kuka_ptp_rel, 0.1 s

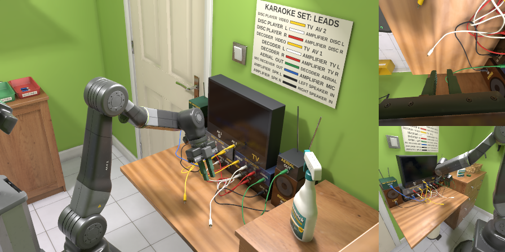R joints 2 27 90 -28 69 110, 504 -174 969, -7 -44 -89, 98 -18 1, 21. Torso joints 365. Base. Camera -393 -850 1822, 66 57 -49, 65 -76 -1

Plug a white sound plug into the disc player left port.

PTP_REL {A1 1.88, A2 2.56, A3 -0.22, A4 1.71, A5 0.57, A6 6.90}
